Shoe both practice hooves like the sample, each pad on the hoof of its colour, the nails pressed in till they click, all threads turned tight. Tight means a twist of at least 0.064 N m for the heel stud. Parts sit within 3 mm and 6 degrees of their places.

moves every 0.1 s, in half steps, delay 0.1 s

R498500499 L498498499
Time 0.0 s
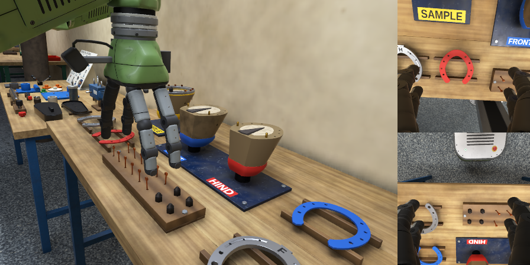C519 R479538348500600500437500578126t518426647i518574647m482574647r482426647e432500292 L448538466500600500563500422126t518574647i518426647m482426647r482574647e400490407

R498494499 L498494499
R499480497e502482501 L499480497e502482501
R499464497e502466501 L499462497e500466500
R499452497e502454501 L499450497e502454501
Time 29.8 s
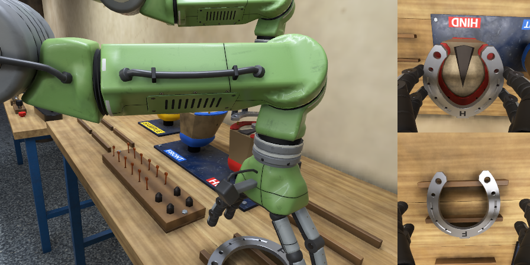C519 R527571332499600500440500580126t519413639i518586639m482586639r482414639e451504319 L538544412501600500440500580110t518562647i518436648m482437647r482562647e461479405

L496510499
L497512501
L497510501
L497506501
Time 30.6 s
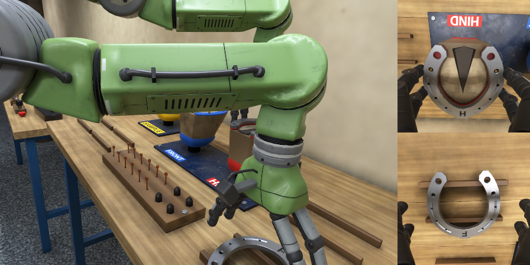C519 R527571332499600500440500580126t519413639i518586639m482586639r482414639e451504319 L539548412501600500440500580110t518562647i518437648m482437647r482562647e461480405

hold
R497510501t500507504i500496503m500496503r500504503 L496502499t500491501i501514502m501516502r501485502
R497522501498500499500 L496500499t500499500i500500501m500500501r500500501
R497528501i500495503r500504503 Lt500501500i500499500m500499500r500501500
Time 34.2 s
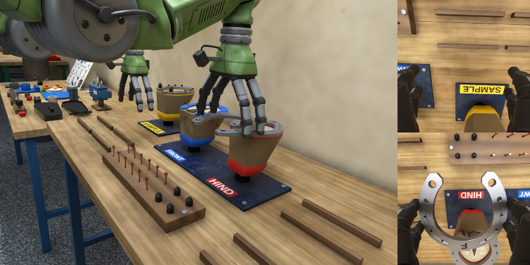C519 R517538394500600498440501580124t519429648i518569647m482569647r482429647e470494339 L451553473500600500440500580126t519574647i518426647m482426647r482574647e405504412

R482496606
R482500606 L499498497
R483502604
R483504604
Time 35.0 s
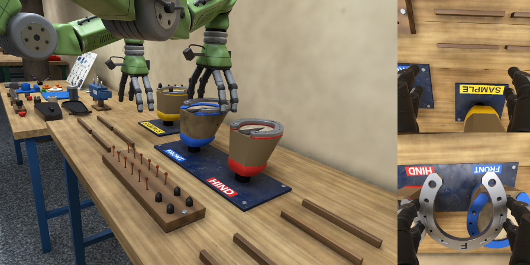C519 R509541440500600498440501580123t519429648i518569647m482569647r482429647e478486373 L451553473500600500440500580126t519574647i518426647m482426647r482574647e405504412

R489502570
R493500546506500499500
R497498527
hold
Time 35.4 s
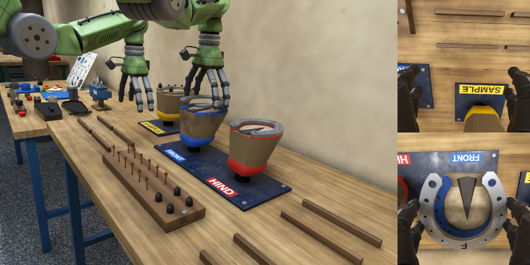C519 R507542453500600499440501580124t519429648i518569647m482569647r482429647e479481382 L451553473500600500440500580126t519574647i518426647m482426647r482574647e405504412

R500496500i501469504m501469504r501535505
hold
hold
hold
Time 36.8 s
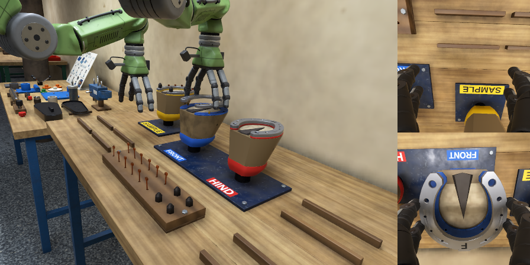C519 R507543454499600499440500580124t519429648i518569647m482569647r482430647e480480383 L451553473500600500440500580126t519574647i518426647m482426647r482574647e405504412

R498508496500500500500
R498510496
R499510497
R499508497
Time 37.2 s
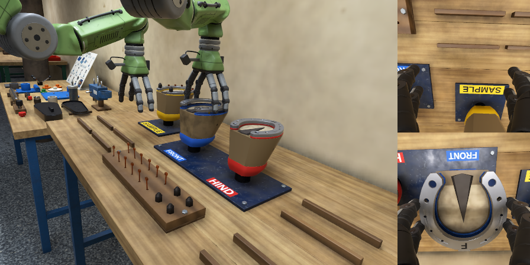C519 R507546454499600498440501580124t519429648i518569647m482569647r482430647e480480383 L451553473500600500440500580126t519574647i518426647m482426647r482574647e405504412

R499508497i501469504m501469504r501536505
R499506494
R499502494
hold
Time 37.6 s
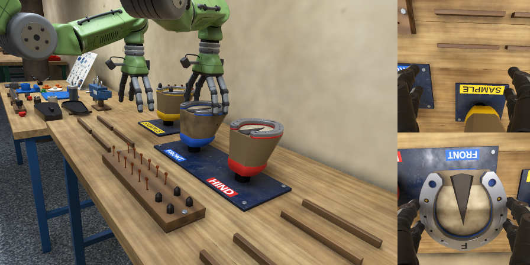C519 R507547454499600499440500580123t519429648i518569647m482569647r482430647e480481383 L451553472500600500440500580126t519574647i518426647m482426647r482574647e405504412

hold
R499502497t499510502i501485503m501485503r501518504
Rt501500500i500500501m500500501r500500501
Rt500499500i500501500m500501500r500499500
Rt500498500i500501500m500501500r500499500
R499498494t500498500i500501500m500501500r500499500
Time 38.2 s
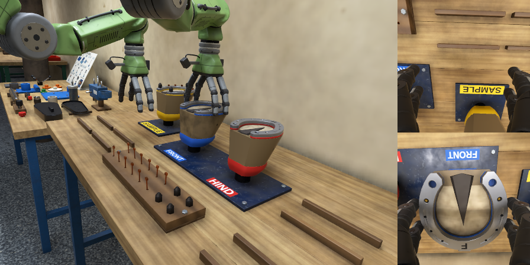C519 R507547454499600499440500580126t520427647i518571647m482571647r482427646e480481383 L451553472500600500440500580126t519574647i518426647m482426647r482574647e405504412

R499494494t500498499i500502500m500502500r500498500
R499488497t499493496i500510496m500509496r500492496
R499478497i500508496
R499468497r500495497
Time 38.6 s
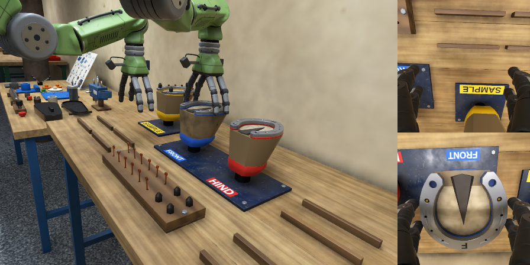C519 R507546454499600498440501580126t519422645i518577645m482576645r482423645e480480383 L451553473500600500440500580126t519574647i518426647m482426647r482574647e405504412

R498466496
R499478497
R499492497i500501500
hold
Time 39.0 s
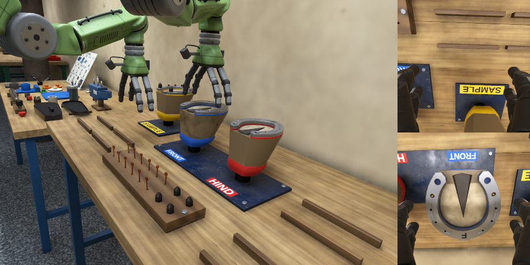C519 R507541454499600499440501580126t519419643i518580643m482581643r482419643e480479383 L451553472500600500440500580126t519574647i518426647m482426647r482574647e405504412

hold
R495496482t500504503i500497502m500498502r500503502 L505498482t500497500i500503500m500502500r500497500
R490494464t500510504i500492504m500492504r500508504 L511496466t500492500i500509500m500508500r500491500
R485494447t500513503i500487504m500488504r500512504 L516496448t500489500i500512500m500511500r500489500
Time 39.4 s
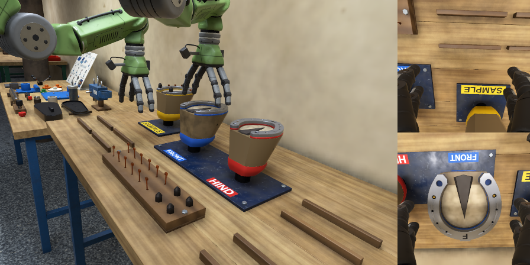C519 R506541451499600499440500580126t519423645i518579644m482579644r482422644e479482380 L452553470500600500440500580124t519570647i518430647m482430647r482570647e405504410

R483492436t500510501i500487502m500486502r500512502 L520496438t500490500i500511500m500511500r500489500
R481494432t500504500i500490501m500490501r500510501 L521500432t500492500i500511500m500510500r500489500
R481496432i500489500m500489500r500511500 L523504434t500494500i500511500m500511500r500489500
R481500434t500501500i500488500m500488500r500512500 L523506436t500495500i500511500m500511500r500489500
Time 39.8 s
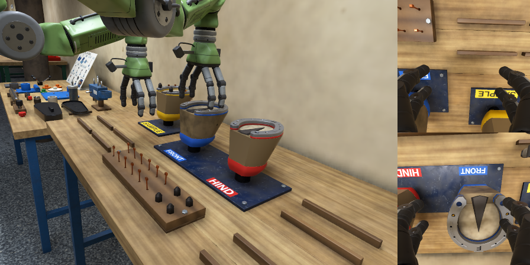C519 R503539438499600499440500580115t519433647i518564647m482564647r482436647e474490368 L457553456500600500440500580098t519558647i518445647m482443647r482556647e401504404

R481502434t500505500i500488500m500488500r500511500 L522508435t500494500i500511500m500510500r500489500
R481504434t500510500i500488500m500488500r500511500 L522508435t500493500i500511500m500511500r500489500
R480506433500500500500t500511500i500488500m500488500r500511500 L522508435t500492500i500512500m500511500r500489500
R480510433t500510500i500488500m500488500r500511500 L521508437t500492500i500512500m500511500r500489500
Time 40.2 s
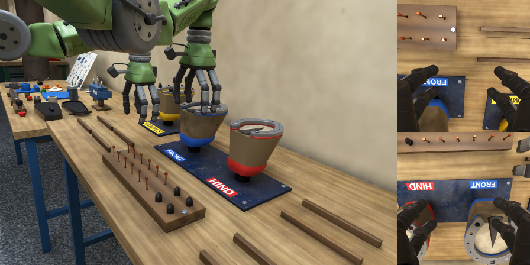C519 R499540424499600500440500580091t519442647i518549647m482549647r482450647e470495355 L462555443500600500439500580076t519550647i518458647m482456647r482543647e398504401

R480512433t500509500i500488500m500488500r500511500 L521510437t500491500i500512500m500511500r500488500
R481516434t500509500i500488500m500488500r500512500 L521514437t500491500i500512500m500512500r500488500
R482520437t500510500i500488500m500488500r500512500 L521516437t500492500i500512500m500512500r500487500
R482526440t500510500i500488500m500488500r500512500 L520520438t500489500i500513500m500513500r500487500
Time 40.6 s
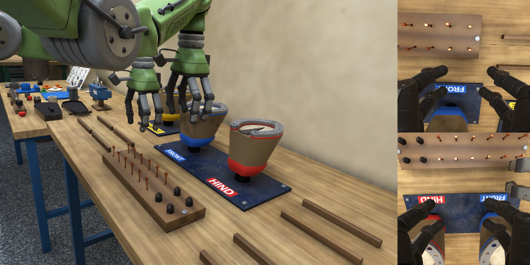C519 R495544411499600500440500580065t519454647i518534647m482534647r482464647e465500342 L466558430500600500440500580051t519539647i518472647m482470647r482529647e396504399

R483530443t500510500i500488500m500488500r500512500 L518522440t500488499i500511499m500513499r500488499
R484536446t500511500i500488500m500488500r500512500 L519528443t500487499i500506499m500506499r500494499
R484542448t500512500i500490500m500493500r500512500 L517532446t500487500i500504500m500506500r500496500
R485548454500498500500t500512500i500494500m500494500r500506500 L512534465t500494500i500501500m500501500r500499500
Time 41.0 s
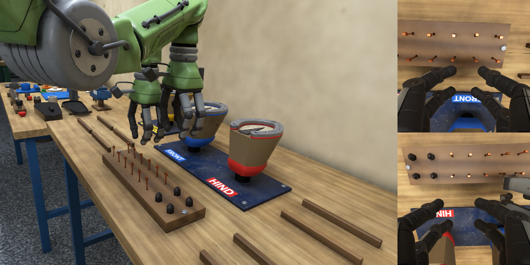C519 R492551399499600500440500580038t519467647i518521647m482521647r482478647e460504331 L470564418499600500440499580026t519524647i518482646m482480646r482519646e396505399

R486552459t500512500i500496500m500496500r500505500 L505534482t500497499i500509498m500510498r500490498
R488556468t500509500i500499500m500499500r500502500 L502526494t500498500i500501500m500501500r500499500
R491558477t500504498i500491497m500491497r500509497 L499518497t500495499i500504499m500505499r500495499
R494552487501500498500t500502500i500499500m500499500r500501500 Lt500489497i500512495m500512495r500488495
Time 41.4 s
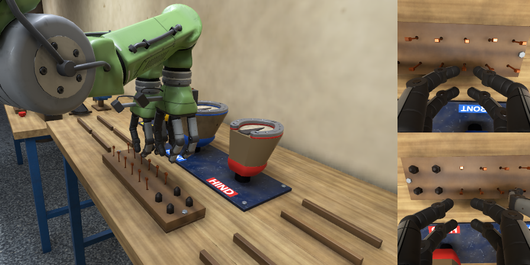C519 R490563392499600500440500580021t519479646i518516646m482517646r482483646e457508324 L472570416500600500440500580017t519519646i518486646m482485646r482514646e397507399

R497542493t500503499i500497499m500497499r500504499 Lt500498501i500497501m500498501r500503501
R498528499t500510497i500490496m500490496r500511496 Lt500501501
R498518499t500501501i500503501m500502501r500498501 Lr500509503
Rt500501500i500499500m500499500r500500499 Lm500496501
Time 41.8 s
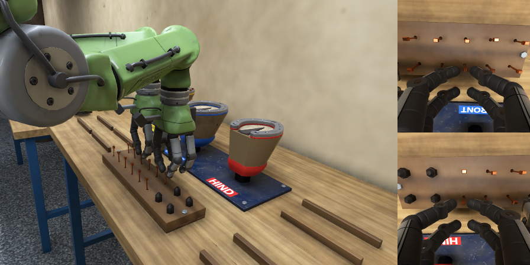C519 R489570392500600500440500580008t519486645i518509644m482510644r482491644e456510322 L472570416500600500440500580016t519517646i518484646m482485647r482516647e396507399

Rt500497502i500508503m500507503r500492503
Rm500504501r500495501
Ri500504501
hold
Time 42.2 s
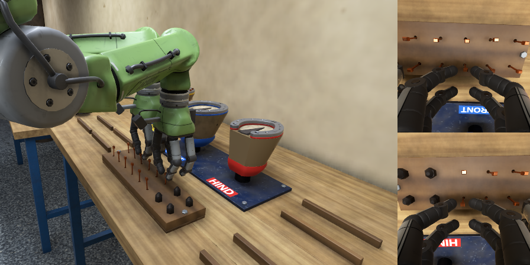C519 R489570392500600500440500580018t519483647i518517647m482516646r482483646e456510322 L471570416500600500440500580018t519517646i518483647m482483647r482517647e396507399

hold
R498500499
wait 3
R500500500t500505500i500495500m500495500r500504500 L496502499t500496500i500505500m500506500r500495500
R502502501 L494504501
R502502501t500505500i500495500r500505500 Lt500496500i500505500m500506500r500495500
Rt500505500i500495500m500495500r500505500 Lt500496500i500505500m500506500r500494500
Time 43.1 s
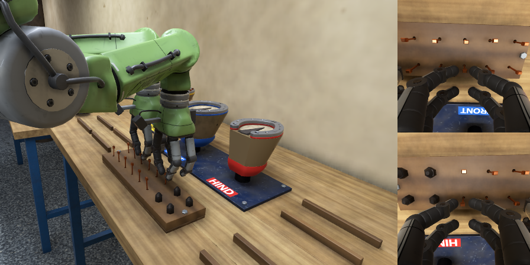C519 R490571392500600500440500580011t519487647i518513647m482513647r482486646e456510323 L471571416500600500440500580011t519513646i518487647m482488647r482513647e396507399

Rt500505500i500495500m500495500r500505500 Lt500496500i500505500m500506500r500495500
Rt500505500i500495500m500495500r500505500 Lt500496501i500505500m500506500r500494500
Rt500500499i500499500m500495500r500505500 Lt499500500i500501499m500502499
R499498497t500499499m500495500r500505500 Lt500496498i500507497m500506497r500494497
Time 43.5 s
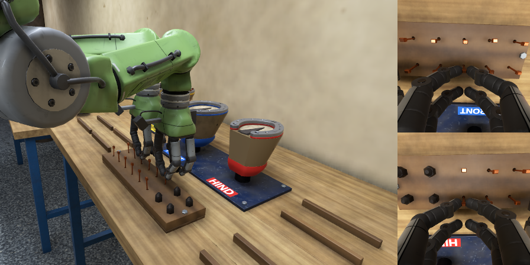C519 R490571392500600500440500580004t519491647i518510648m482508647r482491647e456510323 L471571416500600500440500580004t519510647i518490647m482493647r482508647e396507399

R498494499t500504499i500494498m500497499r500503499 L498494499t500492495i500513493m500512493r500488493
R498486499t500510497i500488495m500491495r500508495 L498486499t500489494i500517492m500516491r500485491
R497474501t500514495i500482492m500486492r500514492 L501474498
R499462502t500513494i500481491m500485492r500515492 L503462502m500515493r500486493
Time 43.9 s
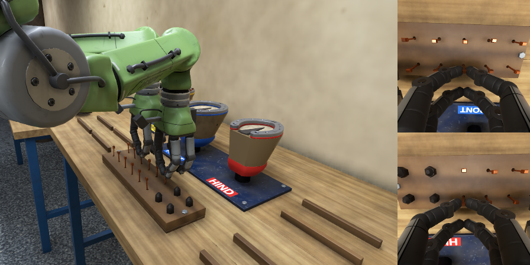C519 R490569392500600500440500580002t519492647i518509647m482505646r482494646e456510323 L471569416500600500440500580001t518509646i518492646m482495645r482506645e396506399

R512440511 L511438519t500490496e518490505
R530422523e521482541 L522420539e537486510
R547418534 L534416557
R557428541 L540424566
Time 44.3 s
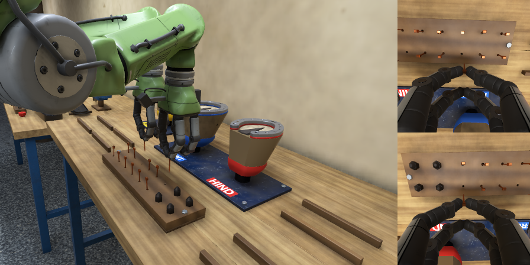C519 R494555395500600501440500580001t519492647i518509647m482505646r482494646e460506330 L474555421500600500440500580001t518509646i518492646m482495646r482506645e403503401

R563430547 L545428573
R564434548 L545432576
R564436548 L545436576
R567440547 L545440576
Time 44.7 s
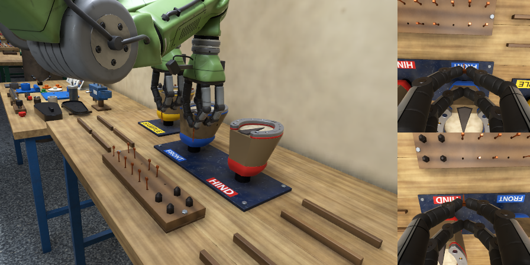C519 R507541405500600500440500580001t519492647i518509647m482505646r482494646e470498344 L484541437500600499440500580001t518509646i518492646m482495646r482506645e417496409

R572446551 L547444580
R574454552 L550452584
R577466554 L552466588
R577480554 L551482585
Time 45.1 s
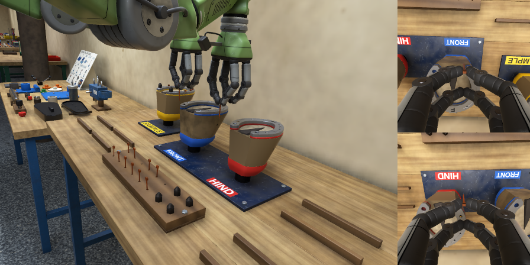C519 R523531417499600500440500580001t519492647i518509647m482505646r482494646e482489358 L495530455500600499440500580001t518509646i518492646m482495646r482506645e432487420

R559502545 L541502568
R539518528 L526518544
R517524511e512500511 L509522518e513516513
R502518501e505504503 L501518503e505514503
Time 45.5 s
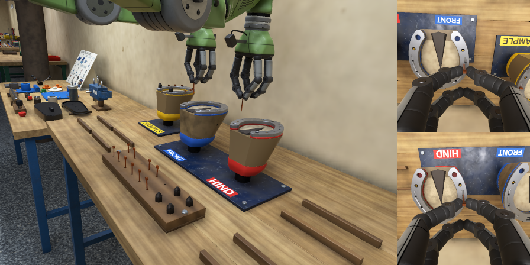C519 R535532426499600499440500580001t519492647i518509647m482505646r482494646e489485365 L503532468499600499440500580001t518509646i518492646m482495646r482506645e439485427

hold
Lt500489495i499515493
hold
L499502497
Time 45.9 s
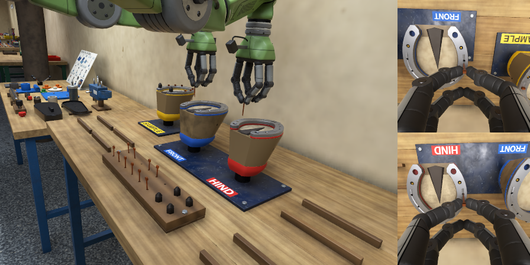C519 R534534425500600500440500580001t519492647i518509647m482505646r482494646e489486365 L502533468500600500440500580001t518509646i518492646m482495646r482506645e439486427

R500500500
R501502498 L497506498
R501504498 L495512497
R499508497 L495514497i499515493
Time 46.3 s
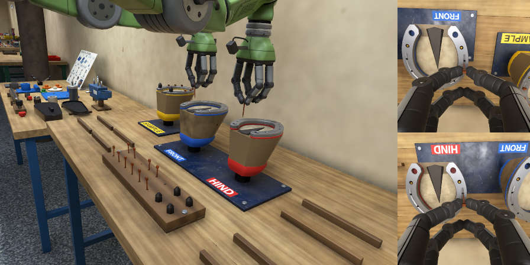C519 R535535426500600500440500580001t519492647i518509647m482505646r482494646e489486365 L502535468500600500440500580001t518509646i518492646m482495646r482506645e439487427

R499512497 L497512498i499515493
R498518496 L498516499i499515493
R498520496 L501520498i499515493
R498516496 L501514498i499515493
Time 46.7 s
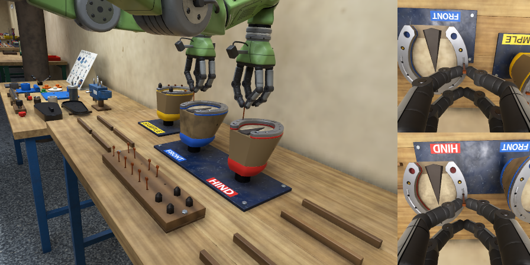C519 R535538426500600500440500580001t519492647i518509647m482505646r482494646e489488364 L502539468500600500440500580001t518509646i518492646m482495646r482506645e438489427

Li499515494
Li499515494
Li498515493
Li498515492
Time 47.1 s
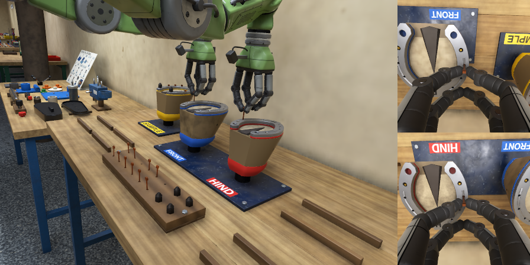C519 R535539425500600500440500580001t519492647i518509647m482505646r482494646e489488364 L502540468500600500440500580001t518509646i518492647m482495646r482506645e438489427

Li498516492
R498504499t500506498i500490496m500493497r500507497 L498504499t500495498i499508497m500508497r500493497
R498512496t500501500i500499500m500499500r500501500 L498512499t500499500i500500501m500501500r500499500
R498518496t500499500i500501500m500501500r500499500 L498516499t500501500i500499500m500499500r500501500
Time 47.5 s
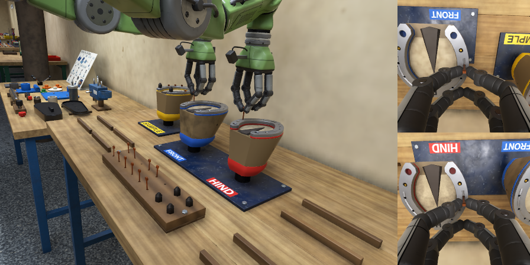C519 R535540425500600500440500580002t519492647i518509647m482505646r482494646e489489364 L502541468500600500440500580002t518509646i518491647m482495646r482506646e438489427

R496518495t500499500i500502500m500502500r500498500 L499516497t500502500i500499500m500498500r500501500
R498512496t500498499i500502499m500502499r500498499 L498514496t500502499i500498499m500498499r500502499
R498508496t500497499i500502499m500502499r500498499 L497508498t500503499i500497499m500498499r500502499
R498500499t500493499i500506499m500509500r500493500 L498500499t500506500i500493500m500492500r500507500
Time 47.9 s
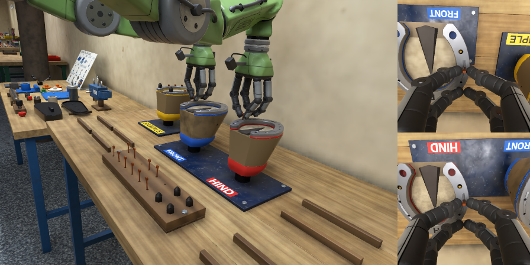C519 R535544425500600500440500580006t519490647i518512647m482507646r482491646e488490364 L502544468500600500440500580006t518512646i518489647m482492646r482508646e438491426

R498490499t500494500r500493501 L499490497t500505501i500494500m500492501r500508501
R494484506i500504500m500507501r500494501 L504484491m500493501
R486484514 L509484482
R483488518 L513490480m500498500
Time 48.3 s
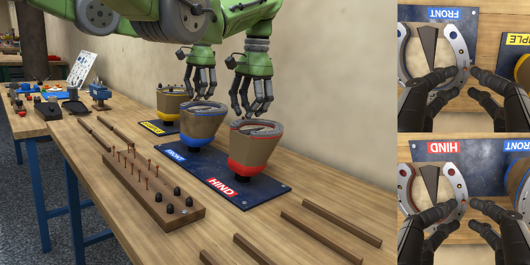C519 R534542426500600500440500580018t519483646i518517647m482516646r482485646e488489365 L503542467500600500440500580018t518517647i518483646m482485646r482516646e439490426

R489498512m500501500r500499500 L508498484
R494510506 L503510492m500499500
R497520501 L499520497
R498526499 L499526497
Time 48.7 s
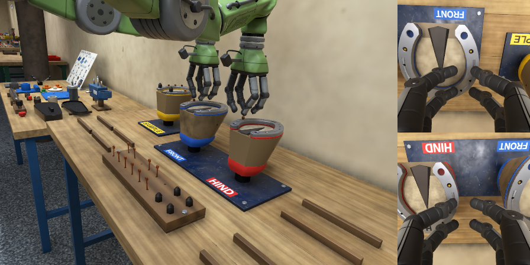C519 R532542429500600500440500580018t519483646i518517647m482516646r482484646e488489366 L505542465500600500440500580018t518517646i518483646m482483646r482516646e439490425

R497536498 L499536497
R497526498 L499528497
R498506499t500499502 L501508496
R497488498 L501490496t501502502
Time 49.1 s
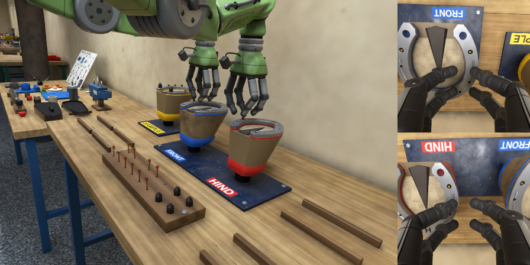C519 R532543428501600500439501580017t518484645i518517647m482517646r482484646e488488367 L505543465499600501440499580017t518516645i518483646m482483646r482516646e440489426

R493474496t500498502 L496476492t501501502
R476464479t500499501 L479464474e481506485
R445462453 L454462443
R423476436t500501499 L438476420t500499499
